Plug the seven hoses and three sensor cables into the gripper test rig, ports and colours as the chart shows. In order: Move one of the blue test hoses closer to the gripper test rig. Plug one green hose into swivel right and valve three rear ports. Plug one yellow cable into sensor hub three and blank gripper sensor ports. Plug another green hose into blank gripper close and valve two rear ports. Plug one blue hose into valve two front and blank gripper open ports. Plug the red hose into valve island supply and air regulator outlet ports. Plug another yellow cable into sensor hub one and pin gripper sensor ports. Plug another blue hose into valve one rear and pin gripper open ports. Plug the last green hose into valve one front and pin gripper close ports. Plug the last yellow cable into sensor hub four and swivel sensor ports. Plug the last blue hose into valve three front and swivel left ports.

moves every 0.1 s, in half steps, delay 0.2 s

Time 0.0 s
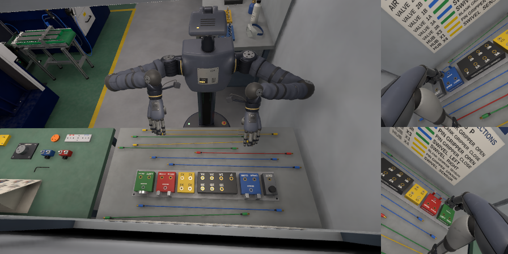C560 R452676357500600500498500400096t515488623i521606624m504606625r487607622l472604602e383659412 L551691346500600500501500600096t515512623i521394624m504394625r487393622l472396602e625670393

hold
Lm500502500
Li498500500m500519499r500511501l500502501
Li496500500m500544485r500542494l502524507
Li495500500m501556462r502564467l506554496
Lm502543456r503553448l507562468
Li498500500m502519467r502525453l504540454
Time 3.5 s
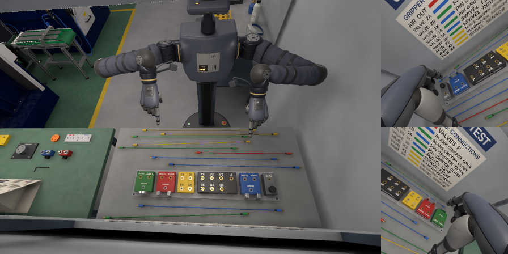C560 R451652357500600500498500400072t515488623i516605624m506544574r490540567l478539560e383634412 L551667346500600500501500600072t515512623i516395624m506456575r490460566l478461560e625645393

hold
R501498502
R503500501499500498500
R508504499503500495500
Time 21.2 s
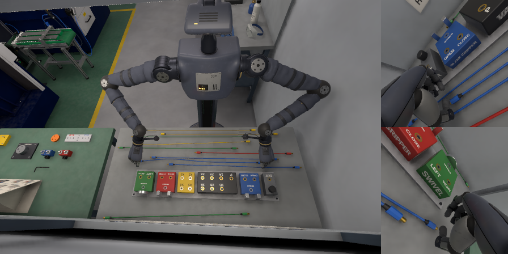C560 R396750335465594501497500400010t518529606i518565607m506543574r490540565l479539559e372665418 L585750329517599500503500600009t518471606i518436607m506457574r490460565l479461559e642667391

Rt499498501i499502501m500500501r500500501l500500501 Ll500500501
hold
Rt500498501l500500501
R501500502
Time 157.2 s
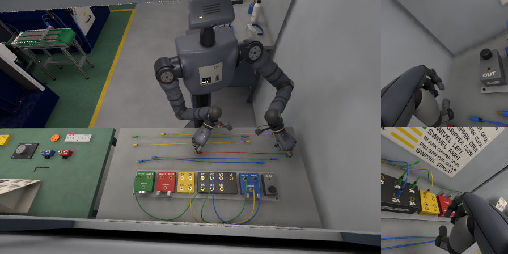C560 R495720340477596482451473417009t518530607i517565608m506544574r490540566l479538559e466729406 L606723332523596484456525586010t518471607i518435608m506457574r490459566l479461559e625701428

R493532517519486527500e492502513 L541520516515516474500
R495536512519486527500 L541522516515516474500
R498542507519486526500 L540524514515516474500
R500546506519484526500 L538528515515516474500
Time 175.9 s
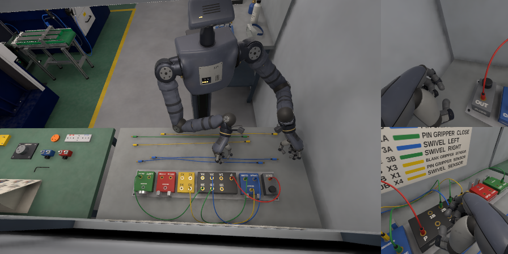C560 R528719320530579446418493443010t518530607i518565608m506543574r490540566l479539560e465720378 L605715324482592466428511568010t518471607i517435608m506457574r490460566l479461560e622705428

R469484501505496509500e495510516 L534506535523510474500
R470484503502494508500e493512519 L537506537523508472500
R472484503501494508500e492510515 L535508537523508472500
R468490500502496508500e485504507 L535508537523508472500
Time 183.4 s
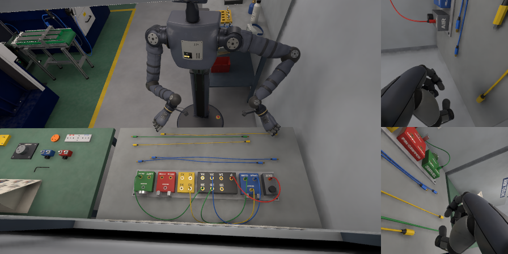C560 R429736384450587497463475410010t518530607i518565608m506543574r490540566l479539560e411723465 L610737374577564497504500600010t518471607i517435608m506457574r490460566l479461560e624665451

R502532499522480522500 L519528508
R501530502519480521500 L519530507
R501530502519480521500 L519532507
R501530502519482521500 L519528507
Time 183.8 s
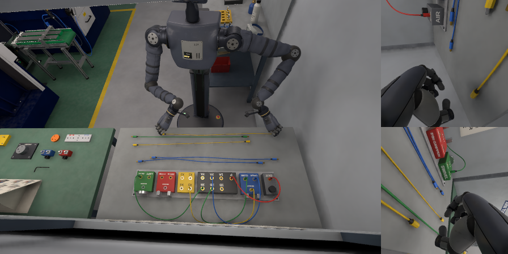C560 R428743384434575502483488402010t518530607i518565608m506543574r490540566l479539560e409722464 L616743376577564497503500600010t518471607i517435608m506457574r490460566l479461560e624664452

R500518500512490513500e494494489 L512516505
hold
hold
hold
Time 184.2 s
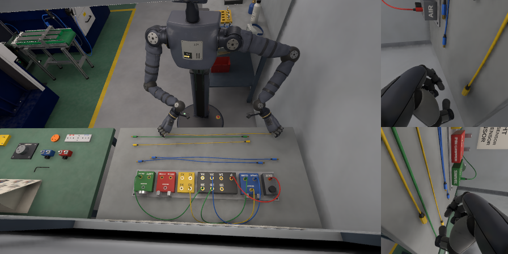C560 R428748384423564503496500400010t518530607i518565608m506543574r490540566l479539560e408721462 L620748377577564497503500600010t518471607i517435608m506457574r490460566l479461560e624666452

R501524502 L498524501500506500500
R501548502 L496548501500512500500
R501552502 L496550501500510500500
R500542500 L500540500500506500500
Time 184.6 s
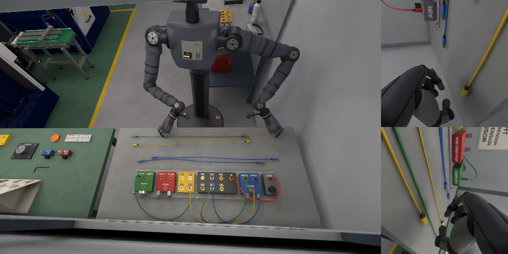C560 R428749384424564503496500400010t518530607i518565608m506543574r490540566l479539560e408721463 L620749377577564497504500600010t518471607i517435608m506457574r490460566l479461560e624667452

R500530500 L500530500
R501520502 L498520501
hold
hold
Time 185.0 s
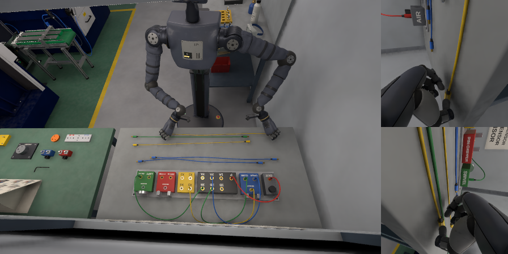C560 R428759384423564503496500400010t518530607i518565608m506543574r490540566l479539560e410722464 L620759377576564492510500599010t518471607i517435608m506457574r490460566l479461560e622673453

Ri500499500
Rt500505500i501495500 Lt500495500i501505500
hold
Ri501495500 Li501506500
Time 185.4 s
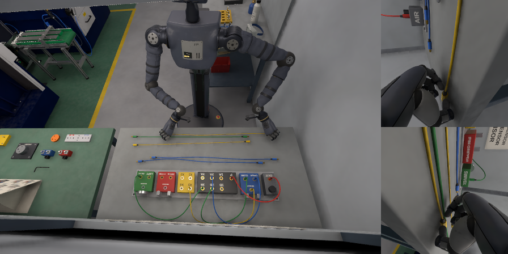C560 R428761384424564502496499400010t518530607i517565608m506543574r490540566l479539560e410722465 L620761377576564492511500599010t518471607i517435608m506457574r490460566l479461560e622674453

R499506503i501494500 Li501506500
Li500506500
Rt499499500i500499499 Lt500501498i500503498
Rt500503497i501493496m500500499r500500499l500500499 Lt501493495i501508494m500500498r500499498l500500498
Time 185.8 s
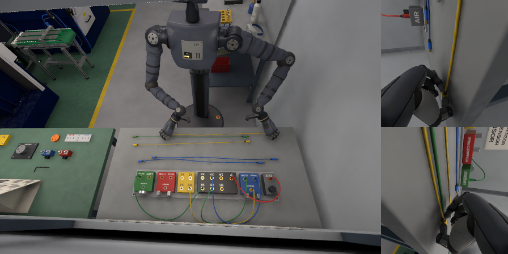C560 R428760384424564502496499400003t518534607i518562609m506543574r490540566l479539560e410722465 L620761377576564492511500599002t518466607i519441609m506457574r490460566l479461560e622674453

Rt501511493i503486492m500500497r500500497l501500497 Lt502487492i503512491m500500497r500500497
Rt502518489i504481488 Lt501491496i502507496m500500497l501500497
Ri504482489m500500497r500500497 Lt500493496i501506496m500500497r500500497
Rm500500497r500500497l501501497 L500502500m500500497r500500497l501499498
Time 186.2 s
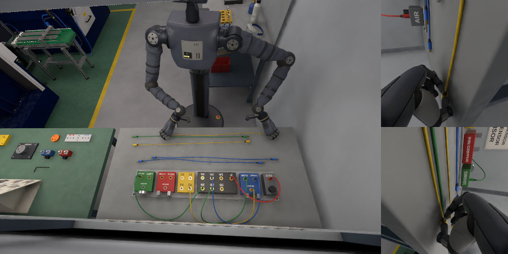C560 R428761384424564502496499400001t518536605i518559607m506543573r490540565l479539559e410722465 L620761377576564492511500599002t518467606i518443607m506457573r490459564l479461558e622674453

Rm500500497 Lt500494497i501507496m500500497l501500498
R499508503i504481489m500500497r500500497 Lm500500497r500500497l500500498
Rt502517489m500500497r500500497l500500498 L499502498m500500497l500500498
Lm500500497r500499497l500500498
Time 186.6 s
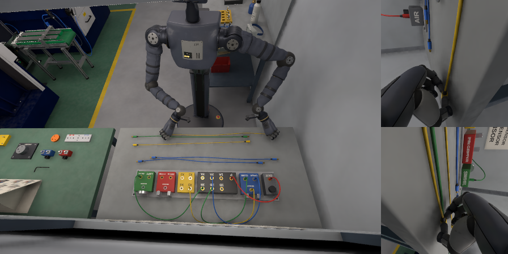C560 R428760384424564502496499400000t518536606i518559607m506543568r490540561l479540555e410722465 L620761377576564492511500599001t518466606i518442607m506457568r490460561l479460555e622674453

Rt502518489m500500497r500501497l500500498 Lt501491496i502511495m500500497l500499498
Lt501489495i502512494l500499498
Rt502516490i504483489r500501499 L498502501t501486493i502515492m500499498r499499498
Rt501507496i502491495m500500504r500500503l500500502 Lt502484491i503516490l500499499
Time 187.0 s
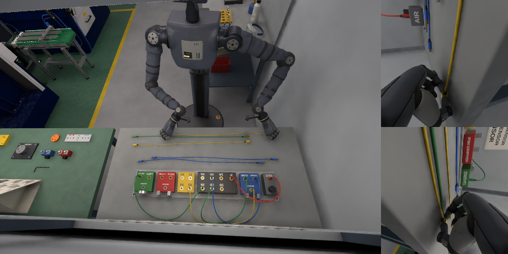C560 R428760384424565502496499400000t518536606i518559608m506544565r490540558l479540553e410722464 L620761377576564492511500599001t518466606i519443608m506457565r491459558l479460553e622675453

Rt500497500i500501499m500501507r499502505l500499505 Lt502482490i504518489r499499499l500499499
Rt500493501i499505500m500501508r500499507 Lt503481489i503518487m500499499r500498499
Rt500506497i501493497m500500505r500500505l500500504
R501508502t502515493i503486494m500499500r500499500l500501500
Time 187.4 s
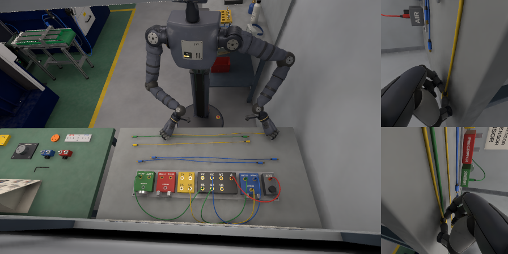C560 R428761384424565502496499400002t518535605i518559607m506544569r490541561l479539555e410722465 L619761377576564492511500599001t518466606i518443608m506456563r490458556l478458551e622675453

Rt503522488i504481490m500500497r500500497l501501498
Rt503519489m500500497
Rm500500497r500500497l501501498
Rm500500497r500500497l500501498
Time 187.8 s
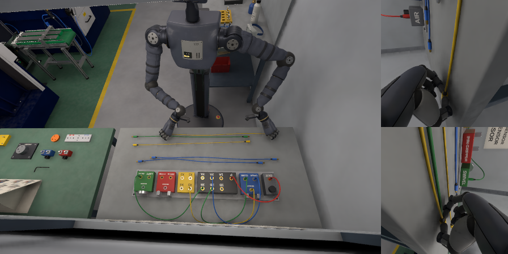C560 R428760383423564502496498400000t518536606i523558607m506543571r490540563l478540557e410722464 L619761377576564492511500599002t518466606i518443608m506455563r490457556l478458551e622675453

R497512503t503520487m500500497l500500498
Rm500500497r500501497l500500498
hold
Rm500500497l500501498
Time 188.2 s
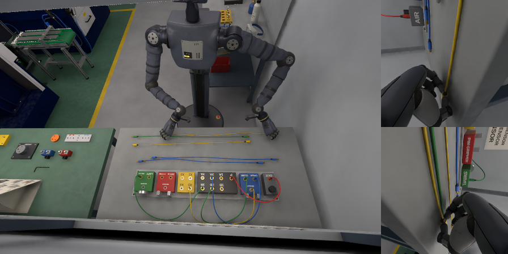C560 R428760384424565502496499400001t517536607i518559607m507544566r490540559l479540553e410723465 L619761377576564492511500599002t518466606i518443608m506455563r490457556l478458551e622675453

Rm500501498r499501498
R499500503 L499492498
R499480503 L497472499
R499456496499502498500 L490452495497498505500t502483489i504517488
R498442488495506491500 L477442488495494512500t501487493i503513492m500500499l500500499
